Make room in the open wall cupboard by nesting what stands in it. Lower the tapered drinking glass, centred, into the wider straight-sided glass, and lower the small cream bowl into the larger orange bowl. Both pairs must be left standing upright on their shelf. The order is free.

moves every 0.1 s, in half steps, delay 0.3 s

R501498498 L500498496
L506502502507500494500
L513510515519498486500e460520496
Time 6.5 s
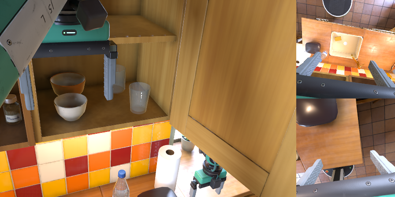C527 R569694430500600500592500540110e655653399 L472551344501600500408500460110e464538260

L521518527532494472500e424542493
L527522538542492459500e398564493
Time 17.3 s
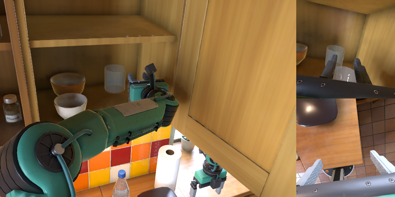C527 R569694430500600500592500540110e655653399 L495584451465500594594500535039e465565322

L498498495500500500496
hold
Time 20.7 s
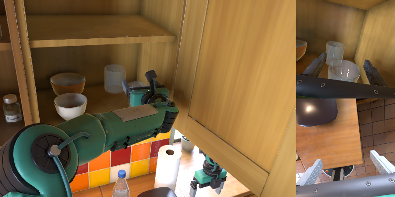C527 R569694430500600500592500540110e655653399 L495589450466500594594500534085e463566322

hold
L500498496500500500496
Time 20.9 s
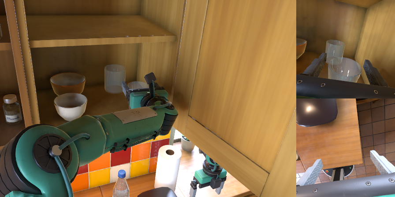C527 R569694430500600500592500540110e655653399 L495591451466500594594500534085e463567323

hold
L499498497500500500496
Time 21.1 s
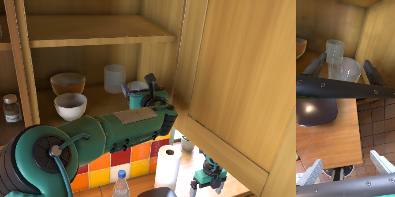C527 R569694430500600500592500540110e655653399 L495591451466500594594500534085e463567323

hold
L498498495500500500496
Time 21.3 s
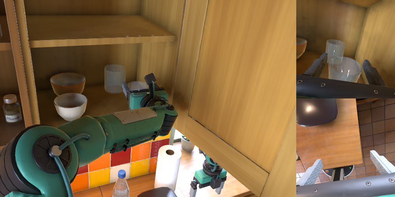C527 R569694430500600500592500540110e655653399 L495591451466500594594500534081e463567323

hold
L498498495502500501496
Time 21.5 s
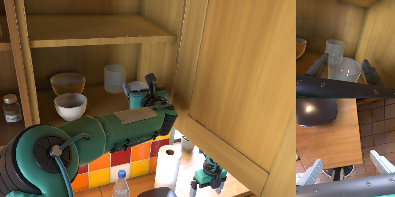C527 R569694430500600500592500540110e655653399 L495591451466500594594500534077e463567323

hold
L497498497500500500496
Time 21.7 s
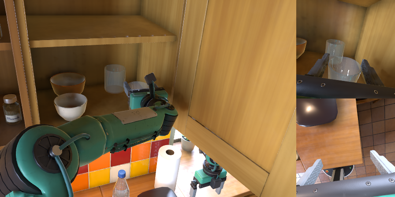C527 R569694430500600500592500540110e655653399 L495591451466500594594500534073e463567323

hold
L498498495500500500496
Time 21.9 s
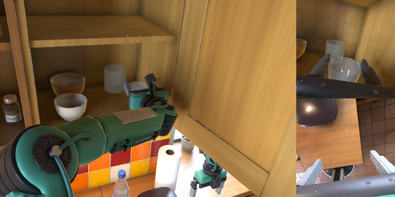C527 R569694430500600500592500540110e655653399 L495591451466499594594500534069e463567323

hold
L498496495500500500496
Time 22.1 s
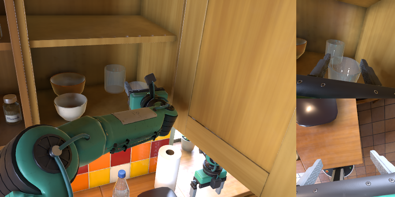C527 R569694430500600500592500540110e655653399 L495591451466500594594500534068e463567323

L497490497500500500505
L496480498
L493470501503498499500
L489464504
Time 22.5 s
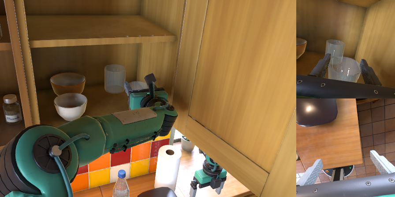C527 R569694430500600500592500540110e655653399 L495591451466500594594500534067e463567323

L491470505502498501500
L493478501
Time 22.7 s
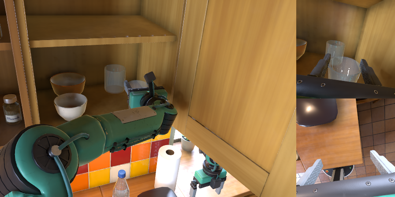C527 R569694430500600500592500540110e655653399 L495589451466500594594500534067e463567323

L496488498500498500500
hold
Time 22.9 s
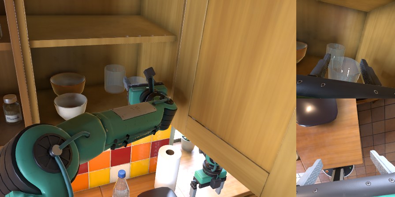C527 R569694430500600500592500540110e655653399 L494586452465499594594500535067e464566323

L498496495
hold
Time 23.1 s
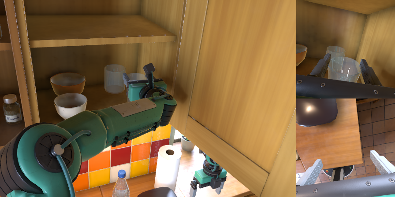C527 R569694430500600500592500540110e655653399 L493584453465499594594500535067e464566323

hold
L494488499502498501500
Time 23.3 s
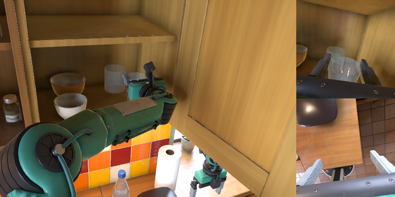C527 R569694430500600500592500540110e655653399 L493583453464499593593500536067e465566323

L486476507504496502500
L477458518507494503500
L469446526511492505500e524504519
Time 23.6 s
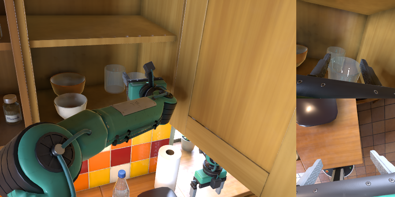C527 R569694430500600500592500540110e655653399 L493583453464499593593500536067e464566323

L468444529520490509500
L470450528529492513500
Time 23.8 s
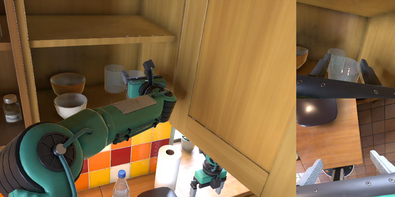C527 R569694430500600500592500540110e655653399 L492581454463498593593500537067e465566323

L471460531533494514500
L469466537531496514500
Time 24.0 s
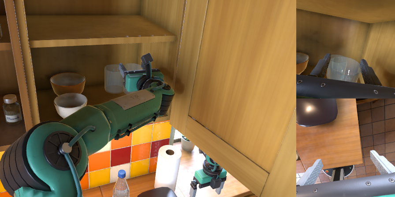C527 R569694430500600500592500540110e655653399 L489576457460494591592500540067e467566324

L471474542525498513500
L471482542518498510500
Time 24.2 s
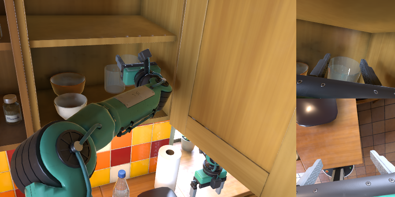C527 R569694430500600500592500540110e655653399 L486570461458483589590500543067e469568327

L475488537
L477494532
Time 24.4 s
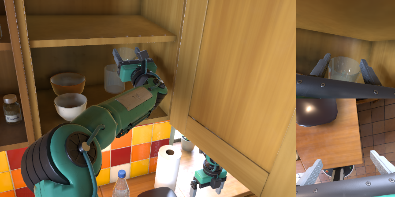C527 R569694430500600500592500540110e655653399 L483567466457470585589500545067e471572332

L482504527495500496500
L483514525488500493500e522524520
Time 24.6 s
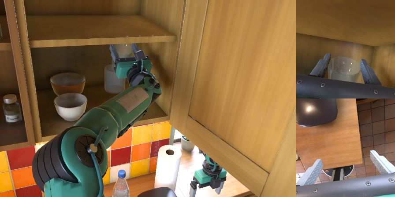C527 R569694430500600500592500540110e655653399 L479565472458462582589500546067e474578337

L484526521482502490500e519518517
L485534520480500491500
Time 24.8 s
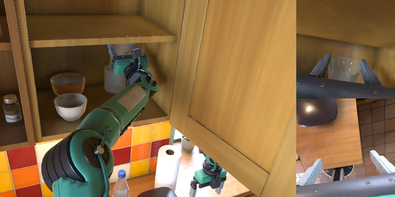C527 R569694430500600500592500540110e655653399 L477565476458462582589500545067e475580339

L488540517478500490500
L491540511479500489500
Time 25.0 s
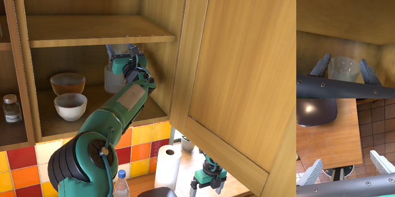C527 R569694430500600500592500540110e655653399 L475566479457467584589500545067e477582341

L491538507482500490500
L492536503486500492500
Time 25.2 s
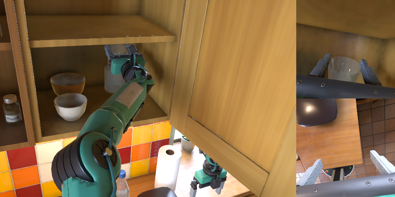C527 R569694430500600500592500540110e655653399 L474570482456475586589500545067e478583341

L495534502486500492500
L495532502487500494500
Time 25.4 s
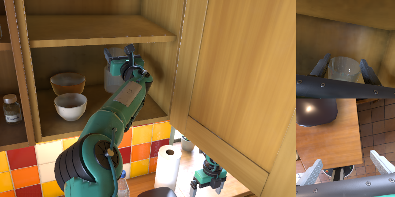C527 R569694430500600500592500540110e655653399 L473575484455484588589500545067e478584342

L496528500491500496500
L497526497494500498500
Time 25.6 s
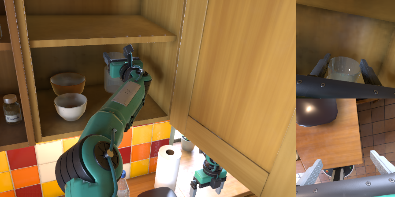C527 R569694430500600500592500540110e655653399 L472579485455490589589500545067e478585343

L496522494496500498500
L496518494
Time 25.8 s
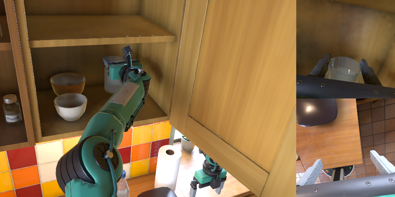C527 R569694430500600500592500540110e655653399 L472584486455497589589500545067e478587344

L499510493
L501504494500500500519
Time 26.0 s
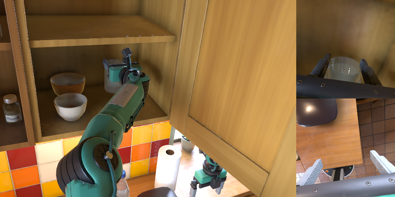C527 R569694430500600500592500540110e655653399 L472586486455498589589500545067e478587344

L498498495
hold
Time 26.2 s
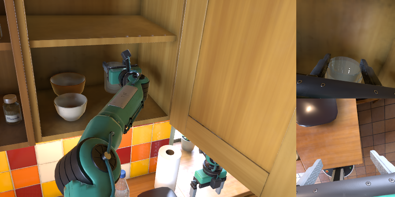C527 R569694430500600500592500540110e655653399 L472588486455499589589501545067e477588344

hold
hold
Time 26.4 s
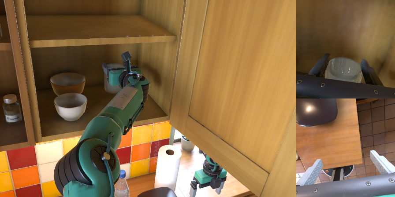C527 R569694430500600500592500540110e655653399 L472589486455499589589501545086e477588344

hold
L500494496
L499488493
L497484481
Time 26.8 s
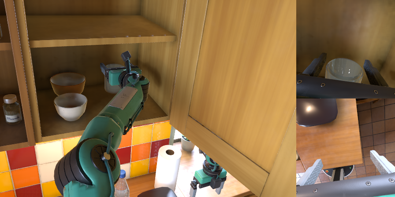C527 R569694430500600500592500540110e655653399 L472589486455500589589501545086e477588344

L495484467501502498509e481478483
L490482452501504498500
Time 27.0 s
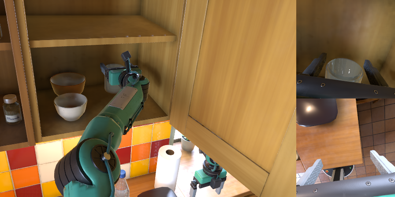C527 R569694430500600500592500540110e655653399 L472589486455500589589501545086e477588344

L484480441502504501511
L479486434500504500500
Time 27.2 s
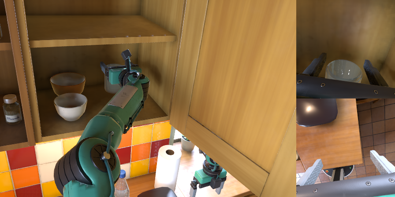C527 R569694430500600500592500540110e655653399 L472587485455500589589501545086e477587343

L476494431500504500505
L474502425500504500500
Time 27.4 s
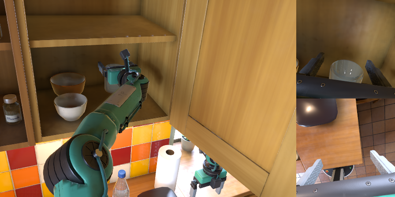C527 R569694430500600500592500540110e655653399 L471586481456500590590500544095e472582339

L469506421500504500500
L463508414498504499500e438482436
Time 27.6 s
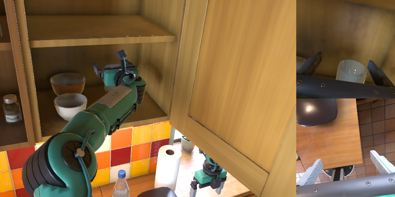C527 R569694430500600500592500540110e655653399 L469584474458499591591500542105e466578334

L463510410498504499500e438486432
L463510414e441494435
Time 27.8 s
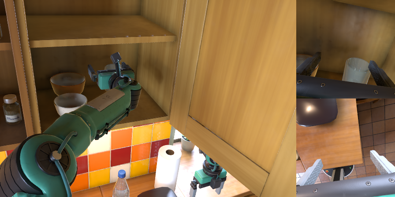C527 R569694430500600500592500540110e655653399 L466585466459499591591500541110e459575327

L466512422501504498500e447502442
L467512427
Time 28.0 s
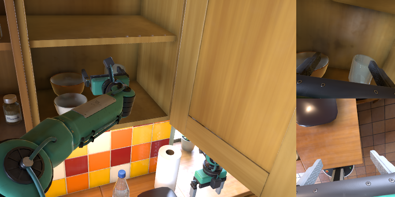C527 R569694430500600500592500540110e655653399 L463586458460499592592500540110e452573319

L468512429500504500500
L470510433500504500500
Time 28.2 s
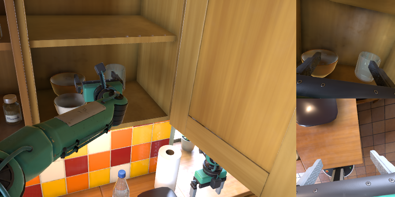C527 R569694430500600500592500540110e655653399 L458587446462500592592500538110e442572308

L472508440500504500500
L481506454
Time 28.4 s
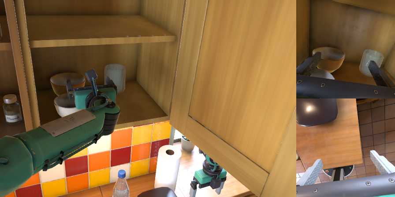C527 R569694430500600500592500540110e655653399 L455588441463500593593499537110e439572304

L489504471500502500500
L497500488
